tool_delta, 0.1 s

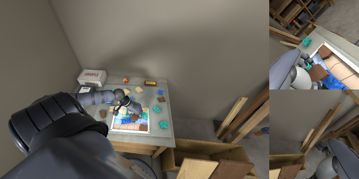R 559 298 24, 0 100 0, 64 0 77, 96, tips 15 -12 123, 21 106 124, 4 106 125, -13 107 122, -28 104 102. L 4 673 319, 0 100 0, -96 0 28, 25, tips 14 -19 124, 16 -73 125, 7 -45 63, -10 -42 56, -22 -42 51. Head 40 50. Camera 736, 0 77 64, 100 0 0

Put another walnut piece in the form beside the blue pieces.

R500500500 L544510505500500512485t502480495i502521495m500500500r500500500l501501501
